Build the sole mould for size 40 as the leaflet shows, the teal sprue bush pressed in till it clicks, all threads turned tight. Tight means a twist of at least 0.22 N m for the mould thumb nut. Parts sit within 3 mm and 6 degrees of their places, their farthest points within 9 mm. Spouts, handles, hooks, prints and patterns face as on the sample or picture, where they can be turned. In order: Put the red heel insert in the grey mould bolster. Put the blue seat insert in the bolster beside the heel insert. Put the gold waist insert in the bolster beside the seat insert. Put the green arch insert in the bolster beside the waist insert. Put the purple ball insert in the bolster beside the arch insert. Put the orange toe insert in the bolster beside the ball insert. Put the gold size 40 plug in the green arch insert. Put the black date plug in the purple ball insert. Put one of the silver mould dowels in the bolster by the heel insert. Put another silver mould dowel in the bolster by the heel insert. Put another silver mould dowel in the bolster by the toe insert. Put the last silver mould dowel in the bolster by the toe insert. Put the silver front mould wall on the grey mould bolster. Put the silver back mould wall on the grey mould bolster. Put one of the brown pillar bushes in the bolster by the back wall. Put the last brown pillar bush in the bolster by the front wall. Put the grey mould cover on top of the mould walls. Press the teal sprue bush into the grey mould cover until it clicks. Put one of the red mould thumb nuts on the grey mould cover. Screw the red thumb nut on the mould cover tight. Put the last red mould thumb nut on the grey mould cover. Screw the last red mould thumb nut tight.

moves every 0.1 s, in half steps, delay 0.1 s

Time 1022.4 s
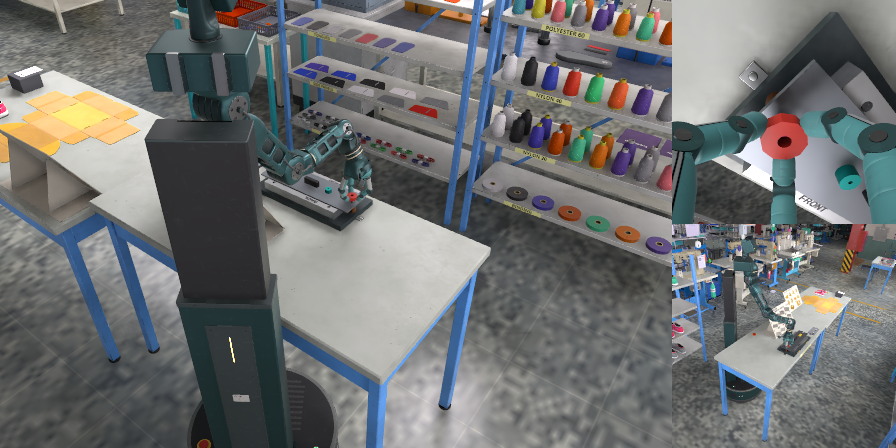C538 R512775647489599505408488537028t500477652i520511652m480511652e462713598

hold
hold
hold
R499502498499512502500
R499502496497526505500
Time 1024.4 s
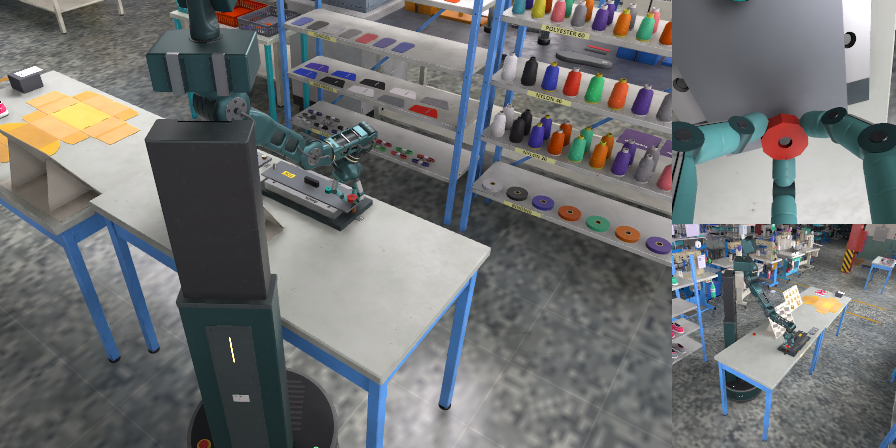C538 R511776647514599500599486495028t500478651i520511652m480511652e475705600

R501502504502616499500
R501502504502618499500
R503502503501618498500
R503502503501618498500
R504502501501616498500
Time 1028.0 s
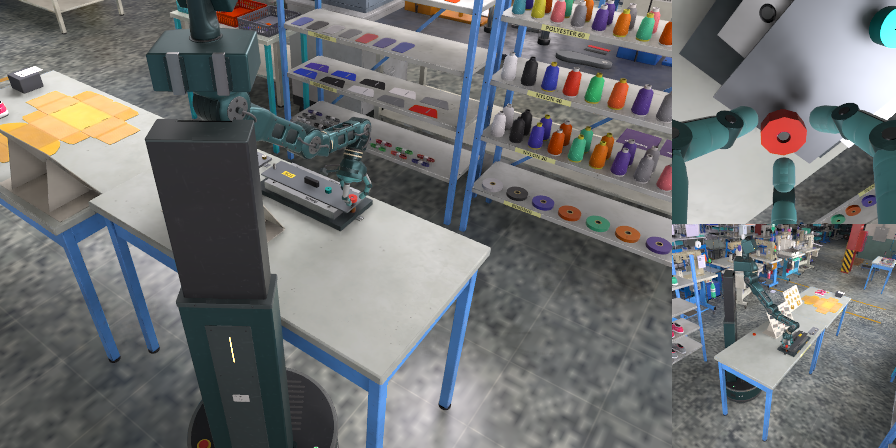C538 R511775647502599512518488598045t500469652i527515653m474515652e472701607

R500500500500382500500
R501500502499380498500
R501500502499382498500
R500500500500382500500
R500498500500380500500
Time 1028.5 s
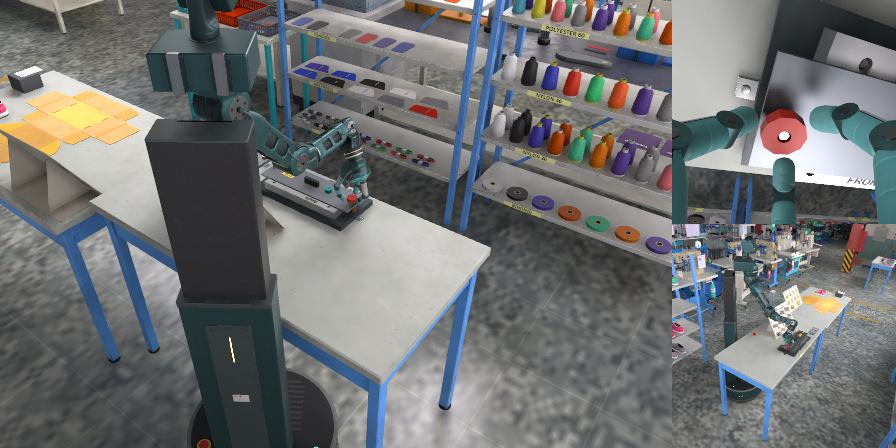C538 R512775647490599508423487562045t500469652i527515653m474515652e464711600

R500498500502382499500
R498500501502382499500
R500502500500384500500
R502502499499400498500
R500504500501424498500
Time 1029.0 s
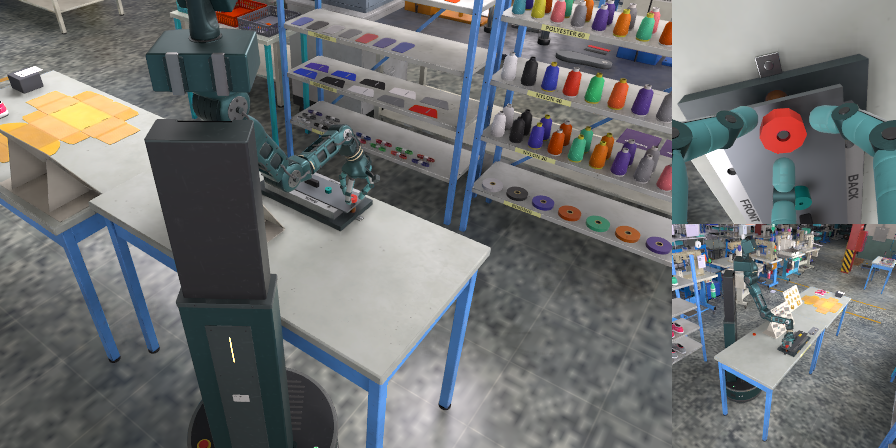C538 R512775647488599495408487463045t500469652i527515653m474515652e461717592

R500504500502456499500
hold
hold
R499500498500500500500
hold
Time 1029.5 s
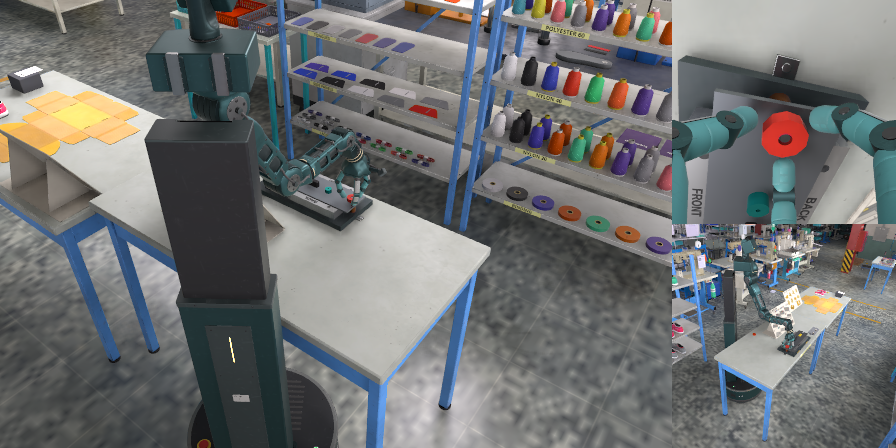C538 R512775647490599493421488439045t500469652i527515653m474515652e461718590

hold
R500502500t500502500i497498500m502499500
Rt500504500i495497500m504498500
R500502500500502500500
Rt500504500i495497499m504498500
Rt500504500i495497499m504498500
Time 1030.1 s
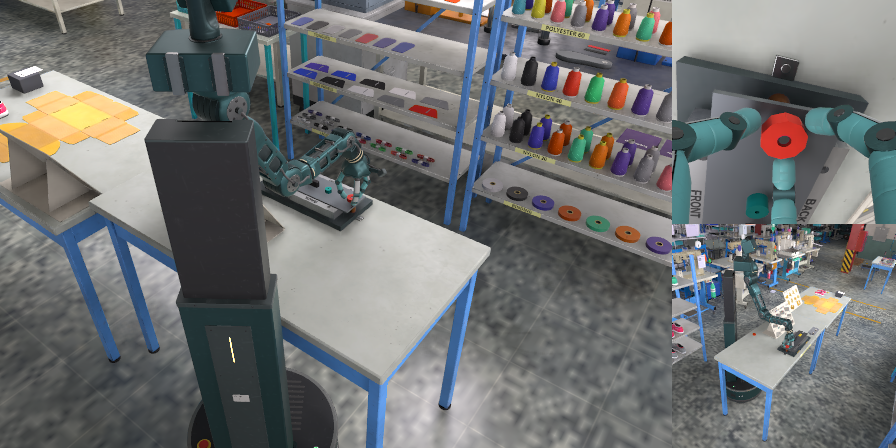C538 R512776647490599493421488440036t500473652i522513653m477513652e460718590

R498500501500504500500t500504500i495497500m504498500
R500500500500510500500t500504500i501500500m499500500
R500500500500520500500t500504498i494496497m506496497
R500500500498542501500t500512494i482490490m518490491
R500500500498566501500t500520490i473484483m528484483
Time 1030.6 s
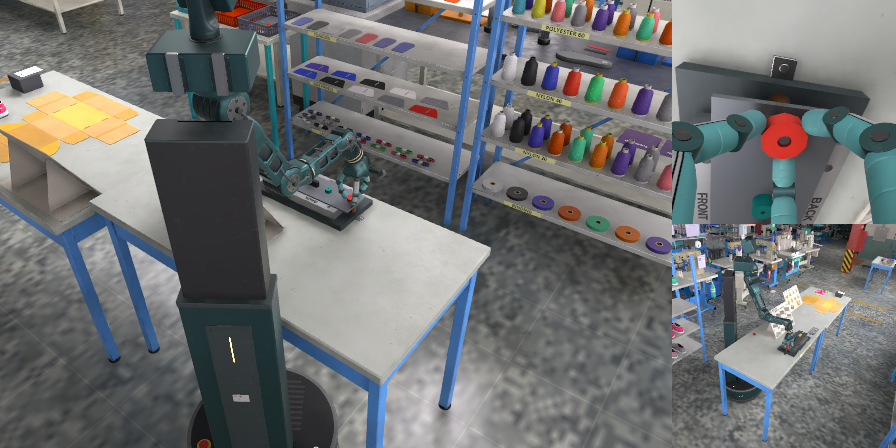C538 R512776647490599494415488449031t500476652i520512652m479512652e460717591

R499500498500588500500t500522489i472484481m528484482
R499498498500602500500t500521490i472484482
R499498498500610500500
R499498498500612500500
R498498499500612500500
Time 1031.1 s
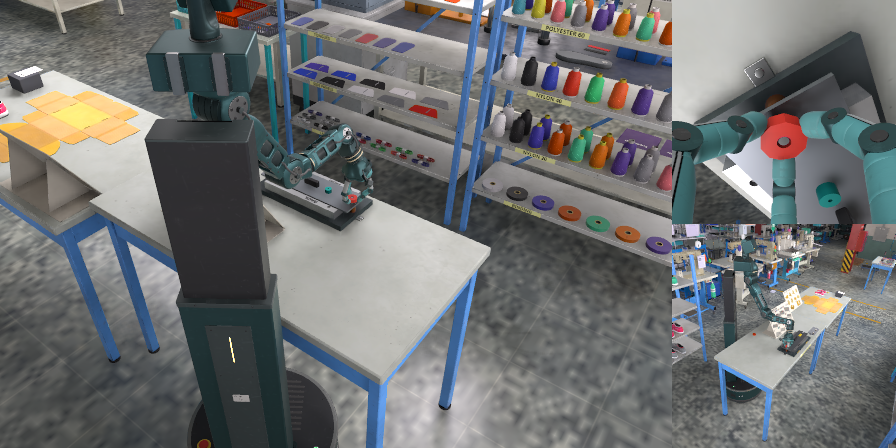C538 R512776647488599504406487531029t500477651i519511651m480511652e463713598

R498498501498612501500
R498498501498612501500
R498498501500610500500
R498498501500612500500
R498498501501612502500
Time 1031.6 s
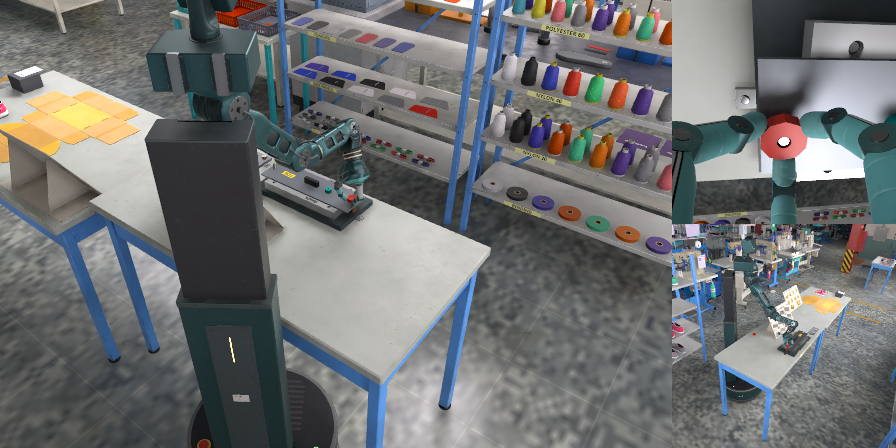C538 R511776647498599512477488597028t500477651i519511651m480511652e470703606

R500498500501612502500
R500498500498610501500
R500498500498612501500
R500498500500612500500
R500498500502612499500
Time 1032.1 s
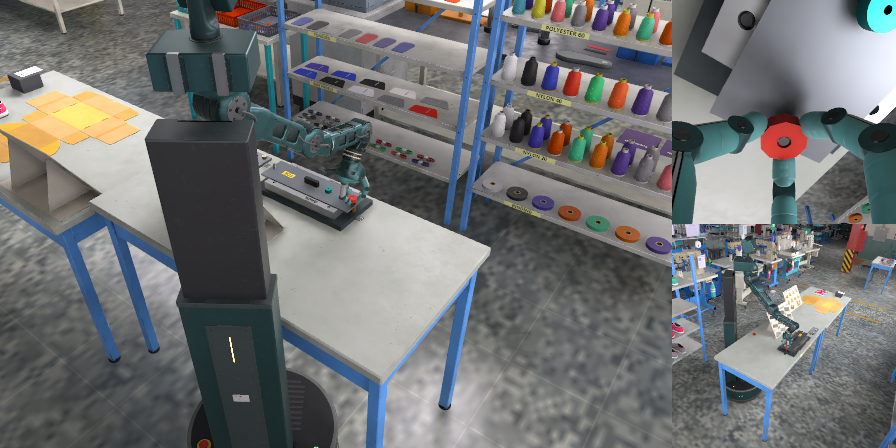C538 R511776647508599508570489571028t500477651i519511651m480511652e477697607

R500498500502612499500
R500498500502612499500
R501498502500610500500
R501498502500610500500
R500498500501612498500
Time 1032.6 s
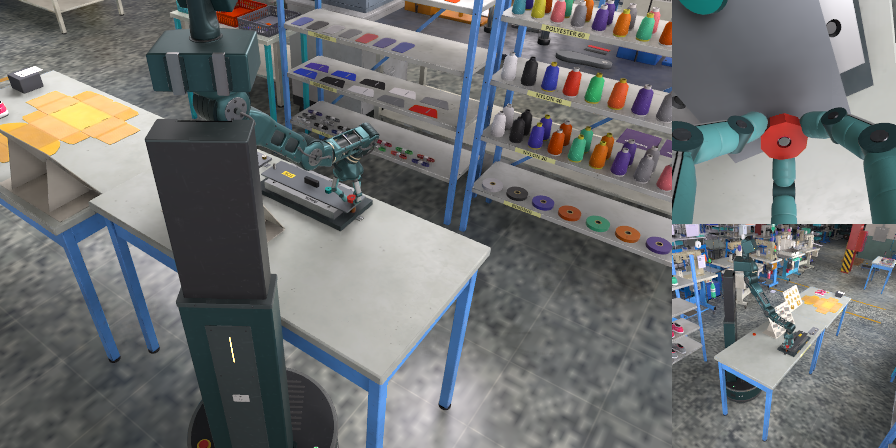C538 R511776647511599497597488479028t500477651i519511651m480511652e475706599

R500498500501612498500
R500498500500612500500
R500498500500612500500
R500498500500612500500
R500498500499612498500
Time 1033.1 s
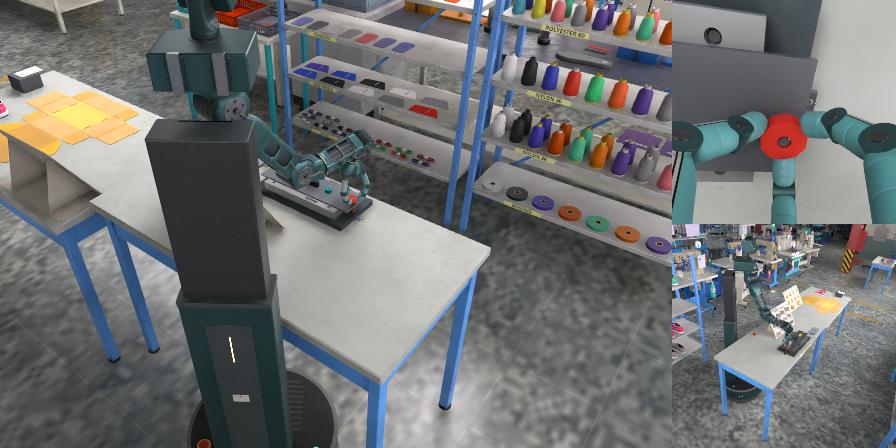C538 R512776647503599488532488406028t500477651i519511651m480511652e467715591

R500498500499608498500
R500498500500594500500
R500498500500576500500
R500498500500544500500
R500498500500516500500
